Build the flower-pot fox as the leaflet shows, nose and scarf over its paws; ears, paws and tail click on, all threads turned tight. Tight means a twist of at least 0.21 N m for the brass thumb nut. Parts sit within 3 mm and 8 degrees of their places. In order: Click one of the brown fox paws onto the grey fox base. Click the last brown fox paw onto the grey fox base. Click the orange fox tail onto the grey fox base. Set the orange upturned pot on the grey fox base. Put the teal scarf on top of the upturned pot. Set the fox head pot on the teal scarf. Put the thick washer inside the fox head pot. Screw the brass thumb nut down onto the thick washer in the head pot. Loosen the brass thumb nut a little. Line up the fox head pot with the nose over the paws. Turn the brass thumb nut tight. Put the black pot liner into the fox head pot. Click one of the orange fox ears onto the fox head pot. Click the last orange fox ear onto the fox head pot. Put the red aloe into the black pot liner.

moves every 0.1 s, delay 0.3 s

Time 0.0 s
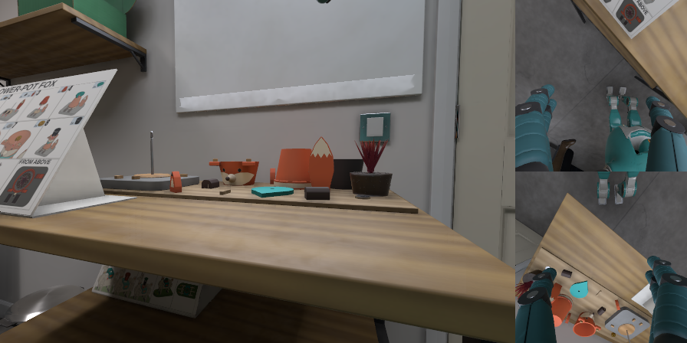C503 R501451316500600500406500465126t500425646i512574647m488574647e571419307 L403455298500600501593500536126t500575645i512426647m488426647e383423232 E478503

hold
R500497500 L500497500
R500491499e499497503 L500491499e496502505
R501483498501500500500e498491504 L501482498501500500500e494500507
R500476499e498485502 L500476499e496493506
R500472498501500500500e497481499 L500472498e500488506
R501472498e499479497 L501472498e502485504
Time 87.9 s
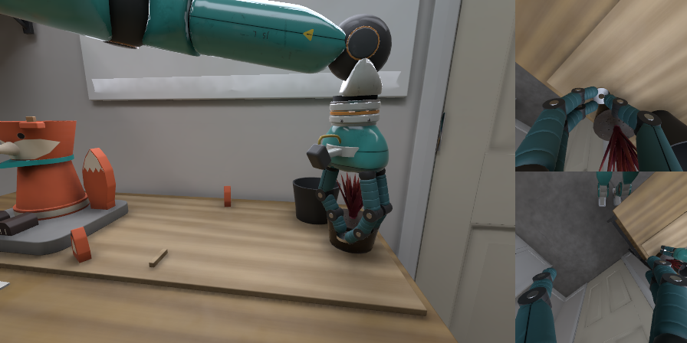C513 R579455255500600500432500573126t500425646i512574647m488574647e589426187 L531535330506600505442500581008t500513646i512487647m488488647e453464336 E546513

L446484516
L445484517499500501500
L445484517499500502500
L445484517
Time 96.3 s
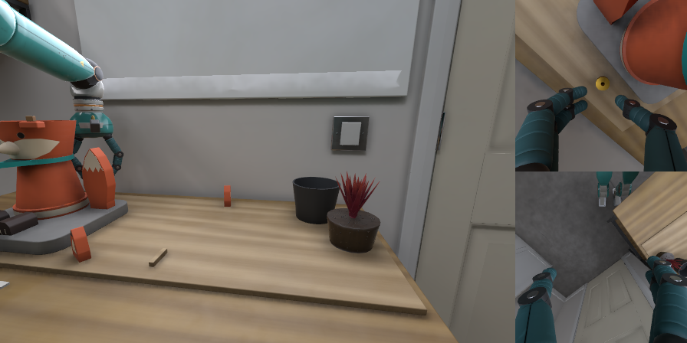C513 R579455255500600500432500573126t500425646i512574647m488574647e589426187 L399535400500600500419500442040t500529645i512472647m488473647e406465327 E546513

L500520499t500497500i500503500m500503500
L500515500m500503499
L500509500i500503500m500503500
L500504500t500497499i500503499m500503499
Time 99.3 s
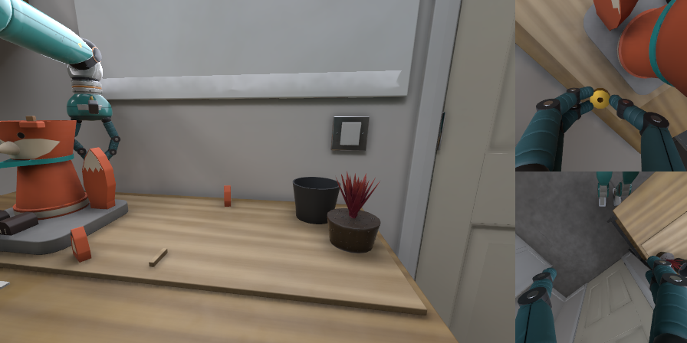C513 R579455255500600500432500573126t500425646i512574647m488574647e589426187 L400521401500600500419500441021t500520645i512482647m488482647e406461326 E546513

L488471465500485500500
L486482456500485500500
L485495454499486500500
L487507459499487499500e468494460
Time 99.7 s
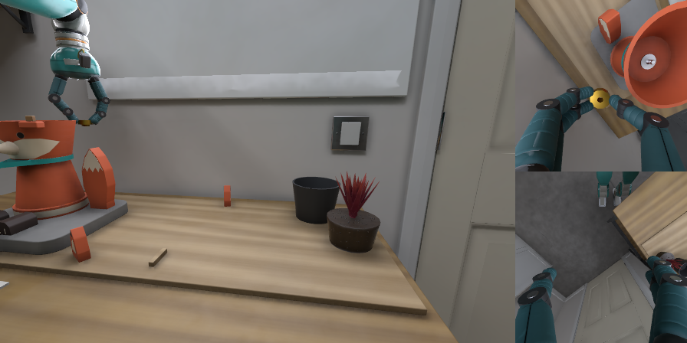C513 R579455255500600500432500573126t500425646i512574647m488574647e589426187 L397497393500600501433501425021t500520645i512482647m488482647e396450317 E546513

L491516471499489499500e478499471
L495520484500492499500e487500482
L497519493e495500492
L499515498e499501498
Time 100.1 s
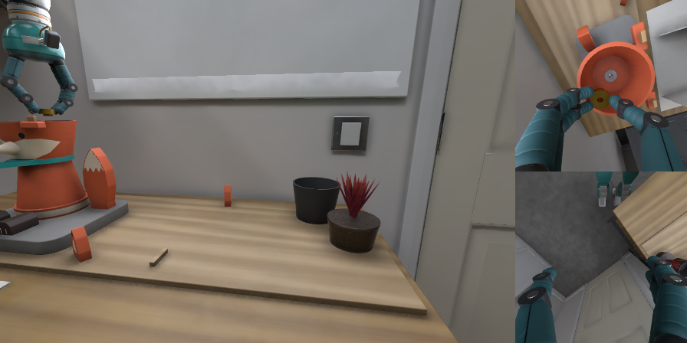C513 R579455255500600500432500573126t500425646i512574647m488574647e589426187 L391497375500600501450500413021t500520645i512482647m488482647e381447300 E546513

L500508500
L500502500
hold
hold
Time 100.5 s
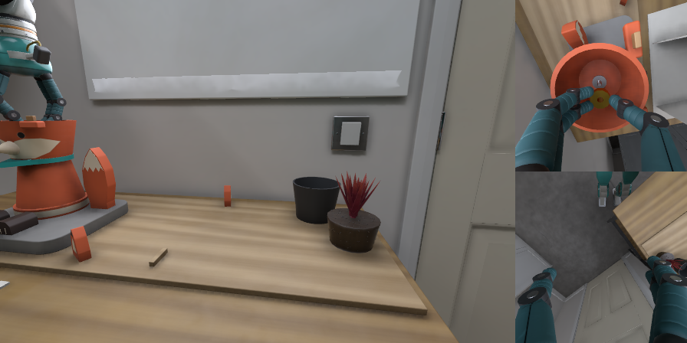C513 R579455255500600500432500573126t500425646i512574647m488574647e590426187 L390504372500600500455500411021t500520645i512482647m488482647e380447298 E546513

L504504500
L507507499
L506507498
L503506499
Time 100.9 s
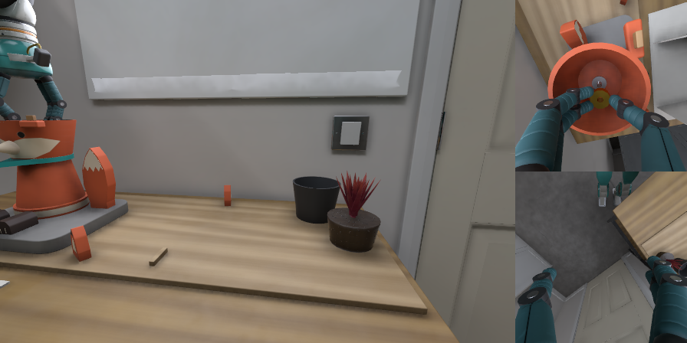C513 R579454255500600500432500573126t500425646i512574647m488574647e590426187 L390504372500600501455501411021t500520645i512482647m488482647e380447298 E546513

L501505500
L500504500
L500504499
L500504500
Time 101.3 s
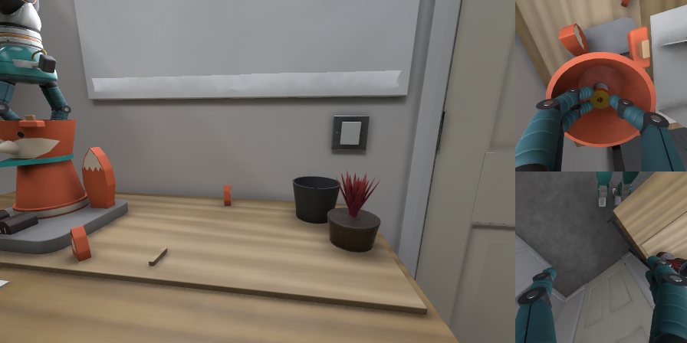C513 R579454255500600500432500573126t500425646i512574647m488574647e590426187 L392507372500600501454501411021t500520645i512482647m488482647e380447298 E546513

L500504500
L500505500
hold
hold
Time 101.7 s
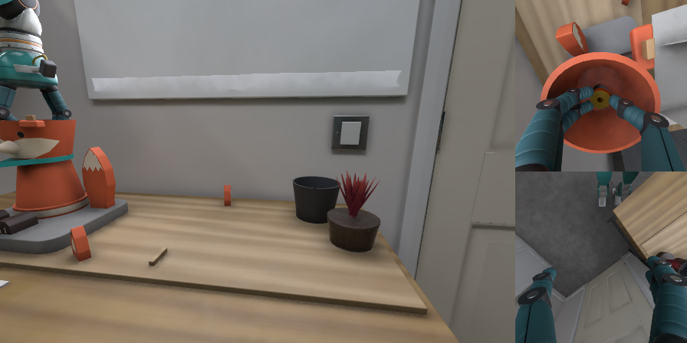C513 R579454255500600500432500573126t500425646i512574647m488574647e590426187 L392509371500600500455501411021t500520645i512482647m488482647e380447298 E546513

hold
Lt500496499i500504499m500504499
Lt500501500i500501500m500501500
Lt500501500i500498500m500498500
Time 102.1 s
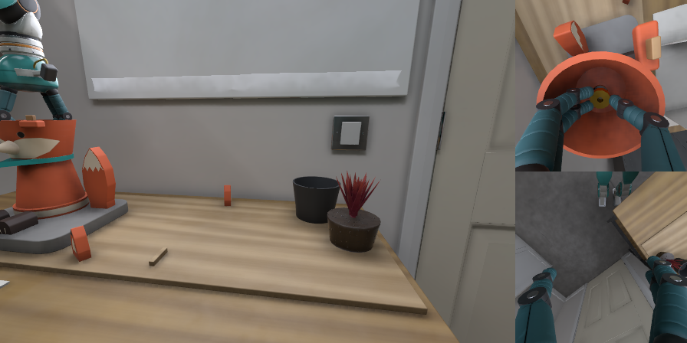C513 R579454255500600500432500573126t500425646i512574647m488574647e590426187 L392510371500600500455501411021t500520645i512482647m488482647e380447298 E546513

Lt500502500i500497500m500497500
hold
hold
L501500500i500499500m500499500
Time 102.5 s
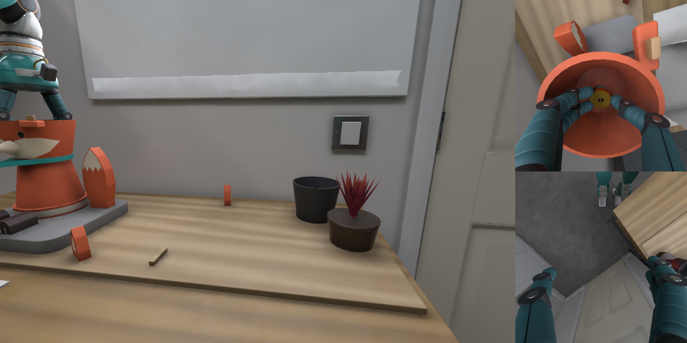C513 R579454255500600500432500573126t500425646i512574647m488574647e590426187 L392510371500600500454501411024t500522646i512480647m488481647e380447298 E546513

L501500501499500501500
L501500501t500495500i500506500m500506500
L501500501m500506500
Lt500499500
Lt500497499i500501499m500501499
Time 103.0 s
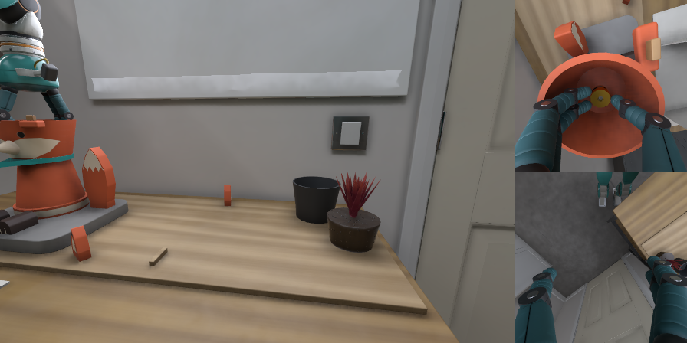C513 R579454255500600500432500573126t500425646i512574647m488574647e590426187 L392510372500600500455500411027t500523646i512478647m488479647e380447298 E546513

Lt500493497i500504498m500504498
Lt500489496i500506497m500506497
L500500500500513500500t500488496
L500500500500537499500i500506498m500506498
L500500501499554499500m500506498e498504500
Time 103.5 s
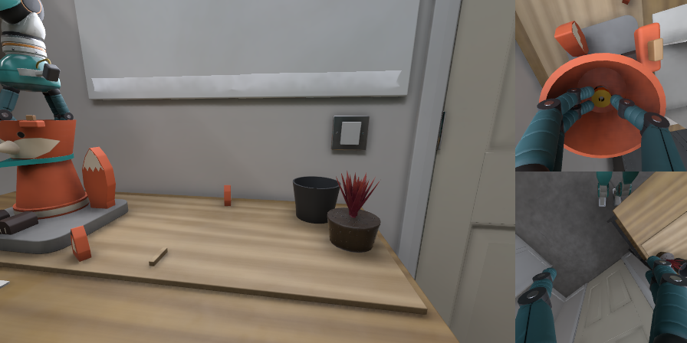C513 R579455255500600500432500573126t500425646i512574647m488574647e590426187 L393510372499600500455499411022t500522646i512482647m488482647e381447299 E546513

L501500501499559500500i500507498
L501500501500560500500t500490497
L501501500499560500500t500493498i500504499m500504499e499504500
L500501500499560499500t500495498i500503499m500502499
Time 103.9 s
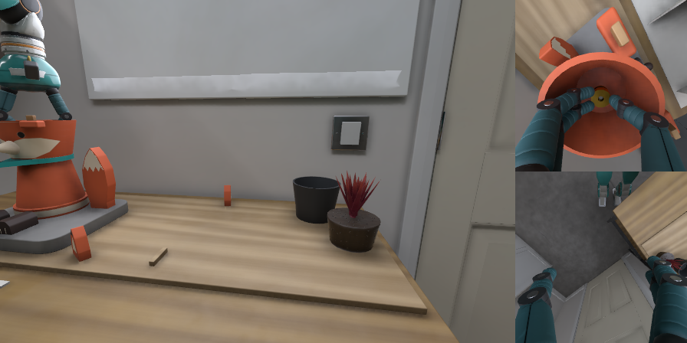C513 R579455255500600500432500573126t500425646i512574647m488574647e590426187 L392510372500600499419500441020t500520645i512483646m488483646e380448299 E546513

L500501501499560499500
L500501500499560500500e499503500
L501501500499560500500
L501501500499560499500
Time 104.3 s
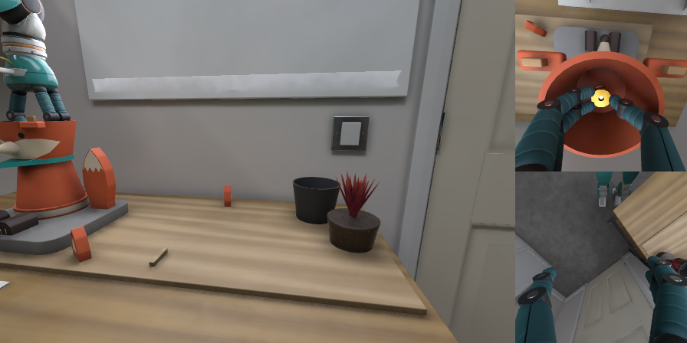C513 R579455255500600500432500573126t500425646i512574647m488574647e589426187 L392510372500600500407500537020t500520645i512483646m488483646e380449299 E546513

L500501500499560499500e499503501
L500501500500560499500
L500500500500560500500
L500501500499560500500e499503500
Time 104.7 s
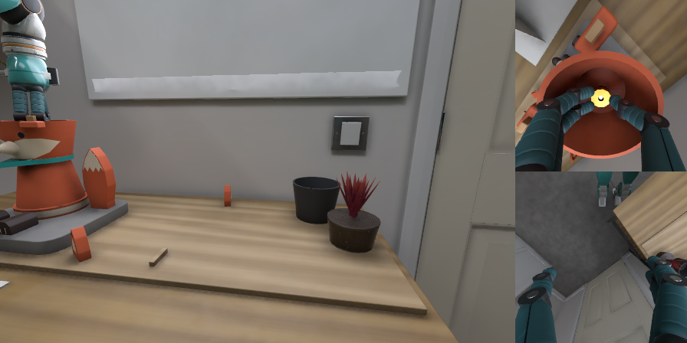C513 R579455255500600500432500573126t500425646i512574647m488574647e590426187 L393510372500600499461500592020t500520645i512482646m488483646e380450299 E546513

L500501500499560500500
L500500500499560500500
L500501500499560500500e499504500
L500501500499560499500
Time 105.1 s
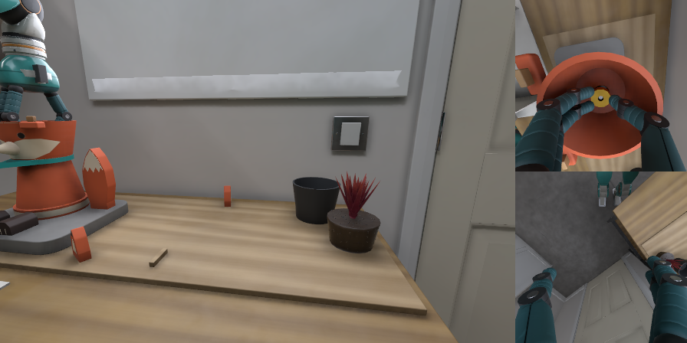C513 R579455255500600500432500573126t500425646i512574647m488574647e589426187 L393511372500600500557500582020t500520645i512482646m488483646e379452299 E546513

L500501500499560499500
L500501500499560500500e500503500
L500501501500560500500
L500501501499560499500
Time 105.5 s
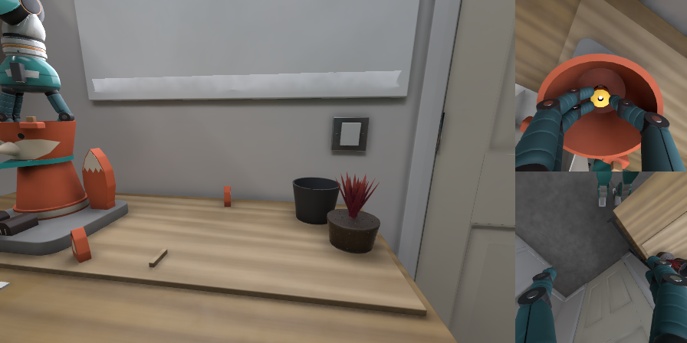C513 R579455255500600500432500573126t500425646i512574647m488574647e589426187 L393511372500600500600500507020t500520645i512482646m488483646e379452299 E546513

L500501500499560499500e499503500
L500501501499560500500
L500501501500560500500
L500501501500547500500
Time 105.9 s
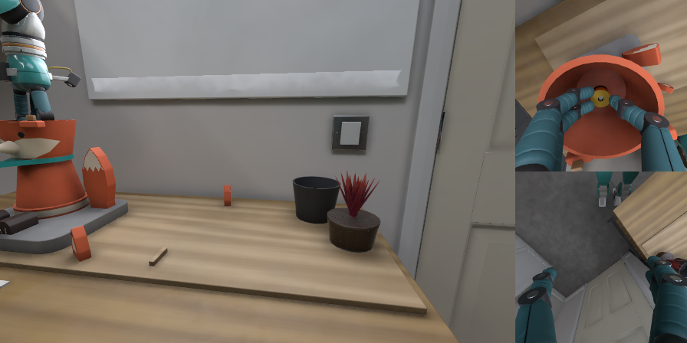C513 R579455255500600500432500573126t500425646i512574647m488574647e589426187 L393510372500600499568500426020t500520645i512482646m488483646e378453299 E546513

L500500501500523500500e499503501
hold
L500501501
Lt500495499m500502500
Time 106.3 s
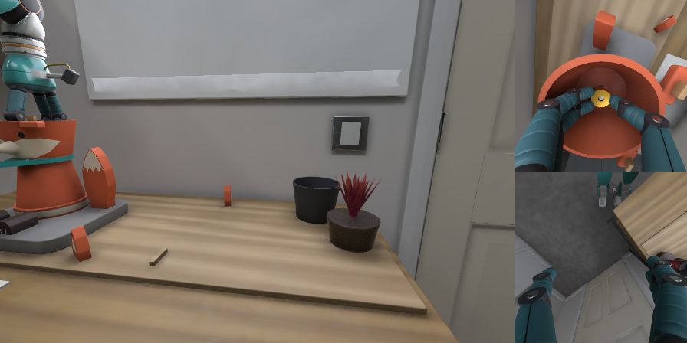C513 R579455255500600500432500573126t500425646i512574647m488574647e589426187 L393510372499600500499500400020t500520645i512483646m488483646e378454299 E546513

L500499500
L500496500
L500496500t500498500i500501500m500501500
Lt500503501i500498501m500499500
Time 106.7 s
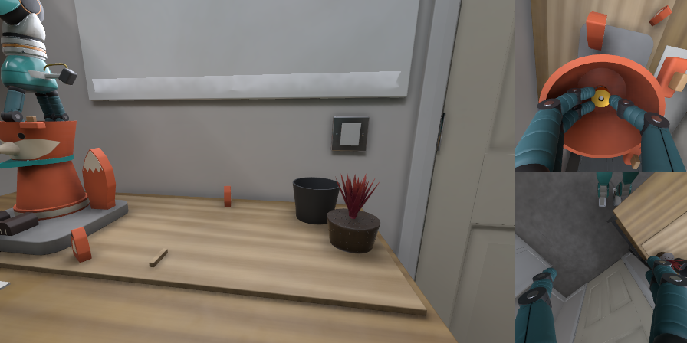C513 R579455255500600500432500573126t500425646i512574647m488574647e589426187 L393511372499600500498500400019t500520645i512483646m488484646e378454299 E546513

Lt500505501i500495501m500495501
Li500495501
Lt500503500i500496500
Lt500502500m500498500
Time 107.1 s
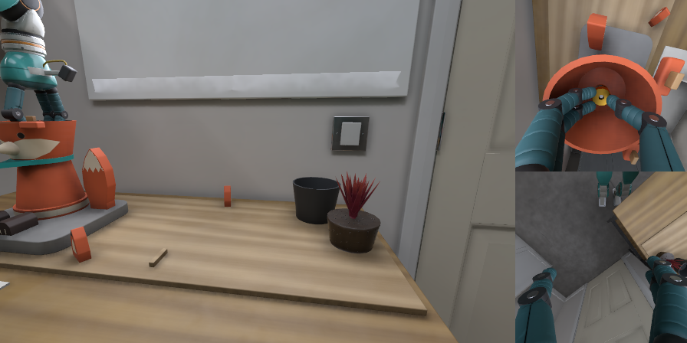C513 R579455255500600500432500573126t500425646i512574647m488574647e589426187 L393509372499600500498500400016t500518645i512484646m488485646e378454299 E546513

L500500500500487500500m500498500
L500500500500463500500i500499500
L500500501501447500500m500499500e501499501
L500500501501442500500
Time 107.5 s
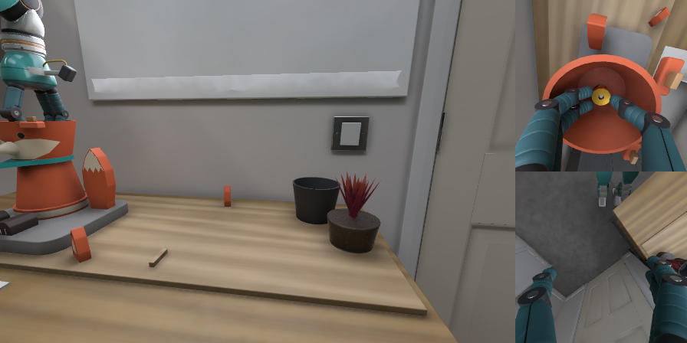C513 R579455255500600500432500573126t500425646i512574647m488574647e589426187 L393509372499600500500500400024t500521645i512480646m488480646e378454299 E546513

L500500500501440500500
L500500500501440500500e500499500
L500501500501441500500
L500501500500441500500
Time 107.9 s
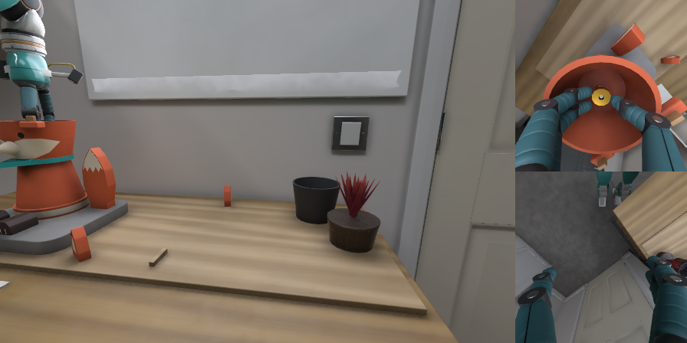C513 R579455255500600500432500573126t500425646i512574647m488574647e589426187 L393509372500600500570500429025t500522645i512479646m488479647e379453299 E546513

L500500500500441501500e501498500
L500500500501441501500
L500500500501441500500
L500501500501441500500e500499500
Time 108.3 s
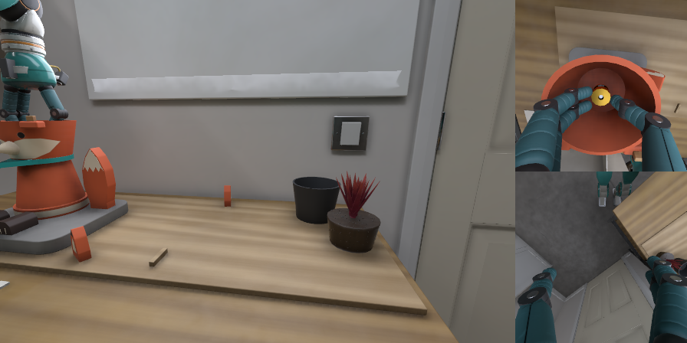C513 R579455255500600500432500573126t500425646i512574647m488574647e589426187 L393509372500600499599500510025t500522645i512479646m488479647e379452299 E546513

L500501500501441501500
L500500500501440501500
L500500500501441500500e500500500
L500500500501441500500
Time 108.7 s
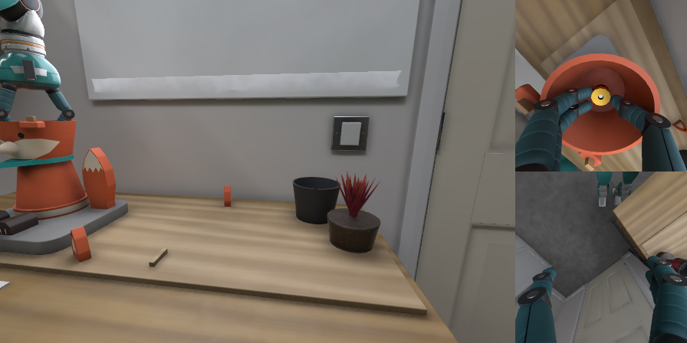C513 R579455255500600500432500573126t500425646i512574647m488574647e589426187 L393509372500600500564500577025t500522645i512479646m488479647e379451299 E546513

L500500500500441500500
L500501500500441500500
L500501500501440500500e500499500
L500500500501440501500
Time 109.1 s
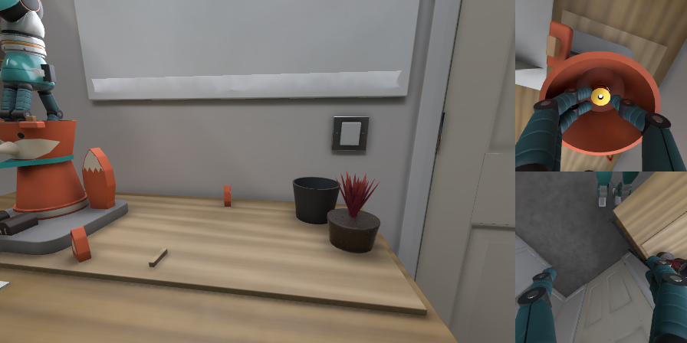C513 R579455255500600500432500573126t500425646i512574647m488574647e589426187 L393509372499600500481500598025t500522645i512479646m488479647e379451299 E546513

L500500500501441501500
L500501500501441500500e501498500
L500500500501441500500
L500500500501441500500
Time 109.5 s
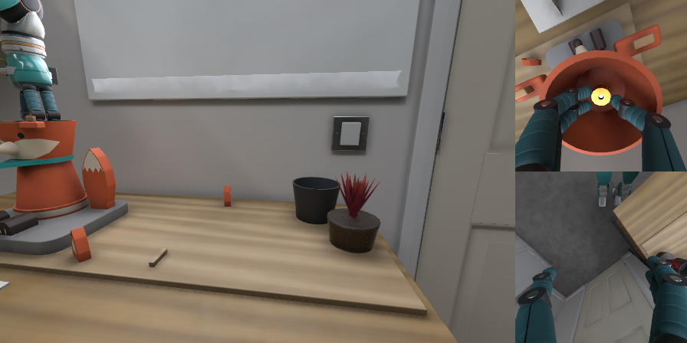C513 R579455255500600500432500573126t500425646i512574647m488574647e589426187 L393510372499600500412500547025t500522645i512479646m488479647e380449299 E546513

L500500500501440500500e500499500
L500501500501440500500
L500502500500454500500
L500503500500478500500
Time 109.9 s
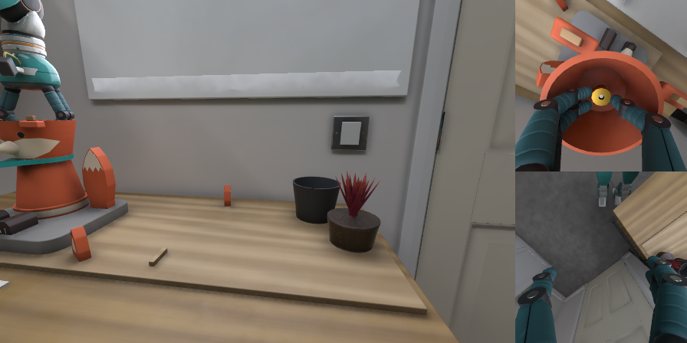C513 R579455255500600500432500573126t500425646i512574647m488574647e589426187 L393510372499600500413500451025t500522645i512479646m488479647e380448299 E546513

L500502500t500496500i500504500m500505500
Lt500501500
L500501500i500505500
Lt500499500i500500499m500501500
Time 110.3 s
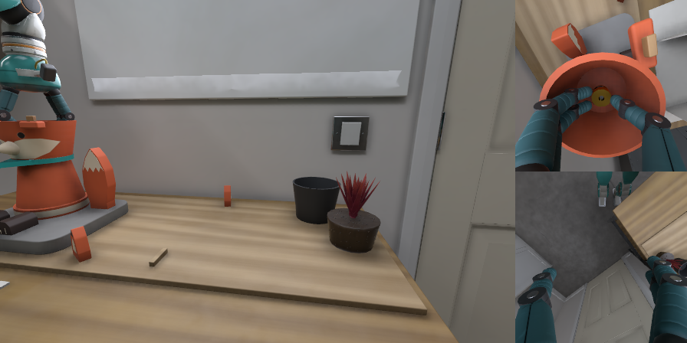C513 R579455255500600500432500573126t500425646i512574647m488574647e589426187 L393510372500600500450500414026t500522645i512479646m488479646e380447299 E546513

Lt500494499i500502499m500502499
Lt500491498i500502499m500503499
L500501500500513500500i500504499
L501501500499537500500m500505499
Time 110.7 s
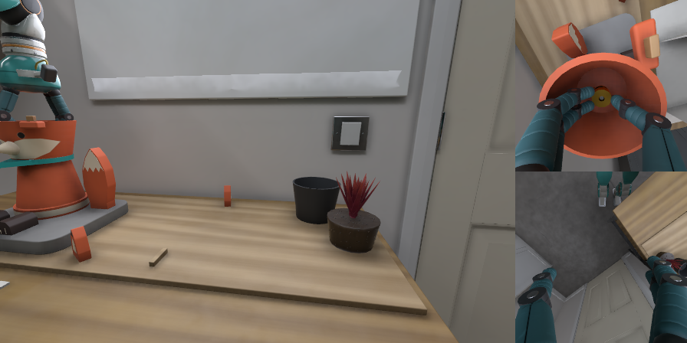C513 R579455255500600500432500573126t500425646i512574647m488574647e589426187 L393511372500600500450500413023t500522645i512482646m488483647e380447299 E546513

L501501501499554500500i500505499m500505498e498505501
L501501501499559499500
L500501501499561499500i500504499
L500501500499561500500t500495498i500502499m500502499
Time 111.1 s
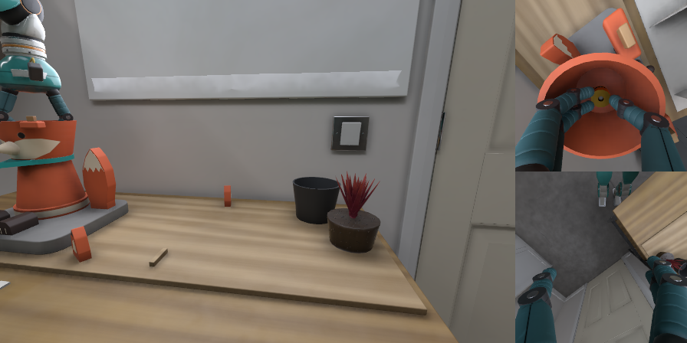C513 R579455255500600500432500573126t500425646i512574647m488574647e589426187 L392511372499600500416499445020t500520645i512483646m488483647e380448299 E546513

L501501500500560500500e498505499
L500501500500559499500
L500501500499560499500
L500501500499560500500
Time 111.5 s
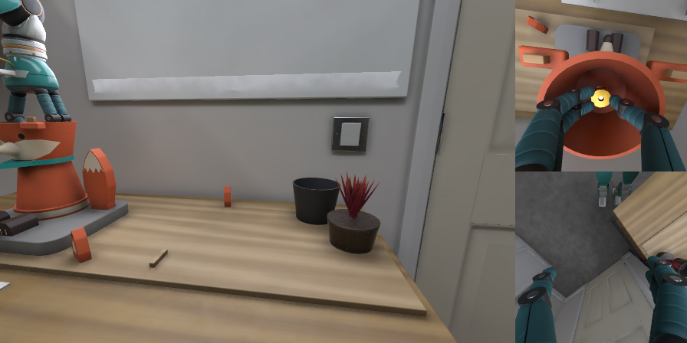C513 R579455255500600500432500573126t500425646i512574647m488574647e589426187 L392511372499600500405499532021t500521645i512483646m488483646e379449299 E546513

L501501500499560500500e499504501
L501500500499560500500
L500501500499560499500
L500501500499560500500e499504500
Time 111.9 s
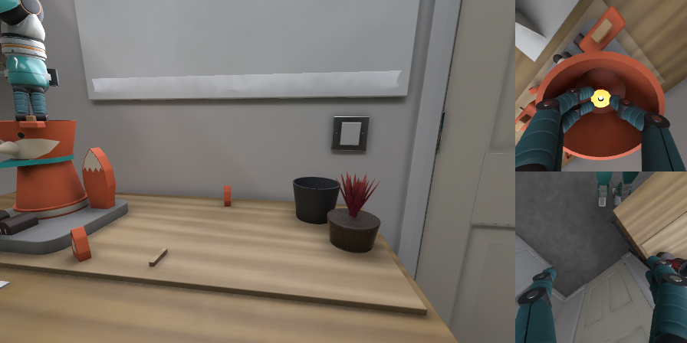C513 R579455255500600500432500573126t500425646i512574647m488574647e589426187 L392511372499600500455500589021t500520645i512482646m488483646e379449299 E546513

L500501500499560500500
L500501500499560500500
L500501500499560499500e499503500
L500501500499561500500
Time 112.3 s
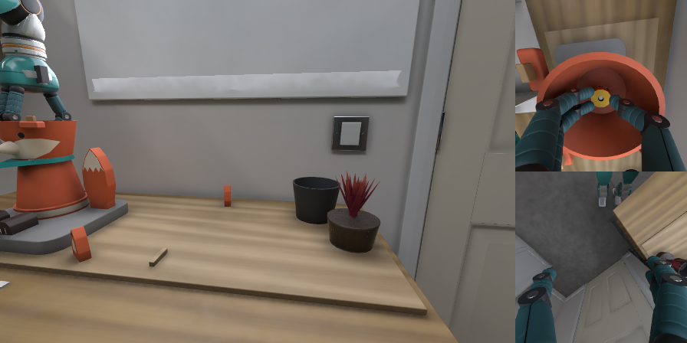C513 R579455255500600500432500573126t500425646i512574647m488574647e589426187 L393511372499600500542500591021t500520645i512482646m488483646e379451299 E546513

L500501500499560500500
L500501500499560500500e499503501
L500501501499560500500
L500501501499560500500
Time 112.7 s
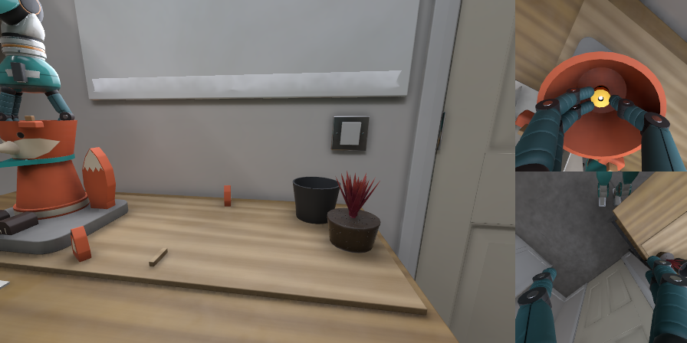C513 R579455255500600500432500573126t500425646i512574647m488574647e590426187 L393511372500600500599500513021t500520645i512482646m488483646e379452299 E546513

L500501500499560500500e500503500
L500501500499560500500
L500501501499560499500
L500500501499561499500e499504501
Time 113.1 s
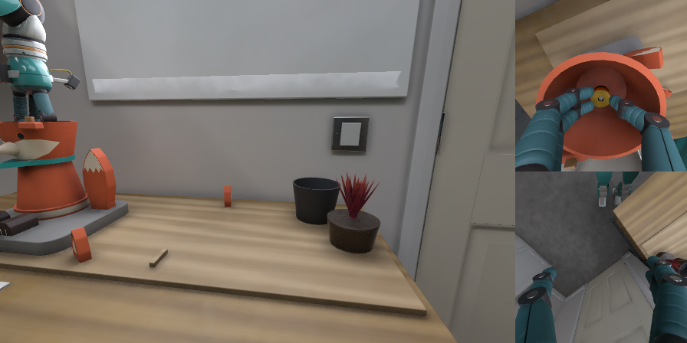C513 R579455255500600500432500573126t500425646i512574647m488574647e589426187 L393511372499600499579500439021t500520645i512482646m488483646e379453299 E546513

L500500501500547500500
L500501501500522500500
L500501500500506500500
hold
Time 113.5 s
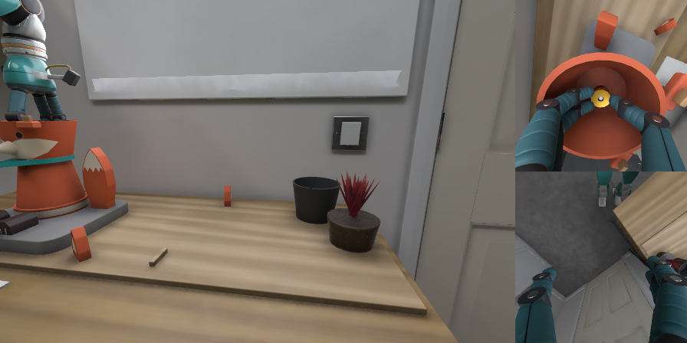C513 R579455255500600500432500573126t500425646i512574647m488574647e589426187 L393511372499600500497500400020t500520645i512482646m488483646e378455299 E546513

hold
L500497501
L500495501t500496500
L500496500t500500501i500501500m500501500
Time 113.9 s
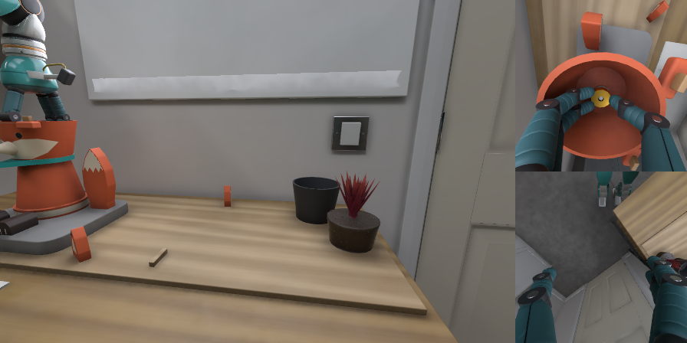C513 R579455255500600500432500573126t500425646i512574647m488574647e589426187 L393511372499600500492500400020t500520645i512483646m488483646e378454299 E546513

L500499499500496500500t500504501i500496501m500496501
L500500500500475500500m500495501
L500500500501453500500t500503501i500496501
L500500500501442500500e500500500
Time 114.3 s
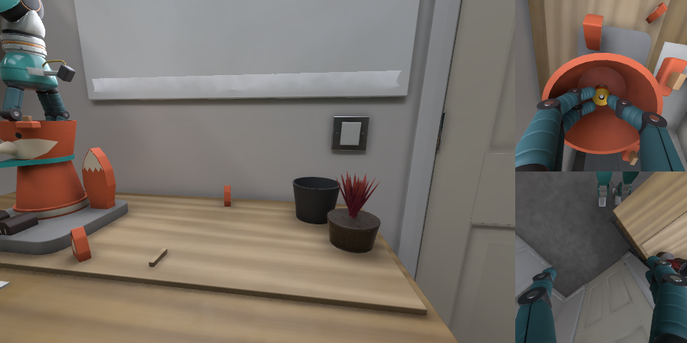C513 R579455255500600500432500573126t500425646i512574647m488574647e589426187 L393509372499600500493500400016t500517645i512484645m488485645e378454299 E546513

L500500500501440500500t500501500m500498500
L500500500501440501500t500501500i500499500
L500501500501440501500e500498500
L500501500501440500500
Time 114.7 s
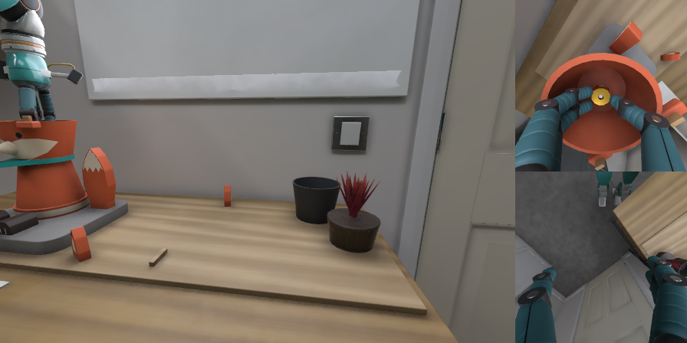C513 R579455255500600500432500573126t500425646i512574647m488574647e590426187 L393509372500600500567500426024t500521646i512480646m488480646e378453299 E546513

L500500500501440500500
L500500500500440500500e501499501
L501500500501441500500
L500501500501441501500
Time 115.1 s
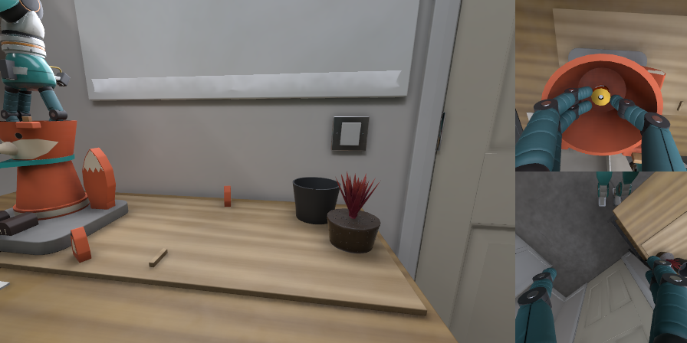C513 R579455255500600500432500573126t500425646i512574647m488574647e589426187 L393510372500600500600500495025t500522645i512480646m488479646e378453299 E546513

L499501500501440501500e500500500
L500500501501440500500
L500500500501440500500
L500501500500440500500
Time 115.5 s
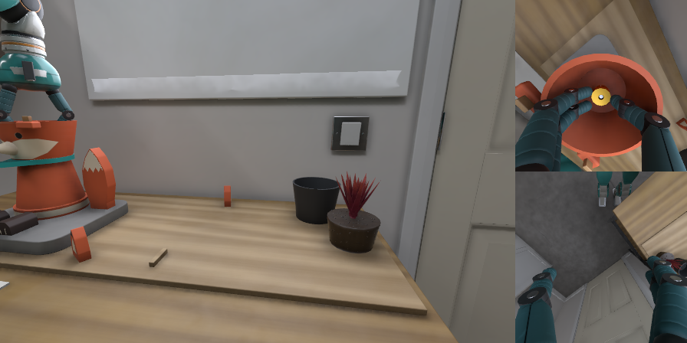C513 R579455255500600500432500573126t500425646i512574647m488574647e589426187 L393510372499600500567501575025t500522645i512479646m488479646e379451299 E546513

L501500500501440500500e500499499
L500500500501440501500
L500500500501440500500
L500501500500440500500
